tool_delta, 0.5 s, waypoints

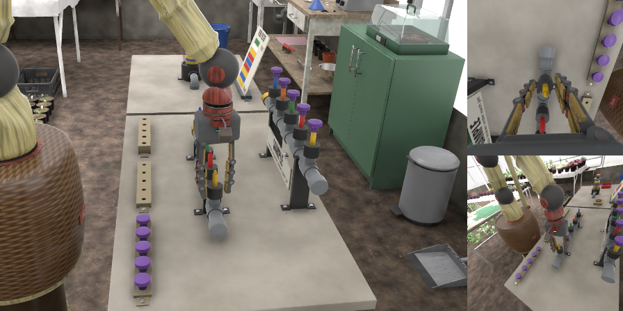R -19 592 991, -1 100 0, -96 -1 -27, 46. Camera 697, 2 46 89, 100 -4 0

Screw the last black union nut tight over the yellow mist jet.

R500500500500500404482
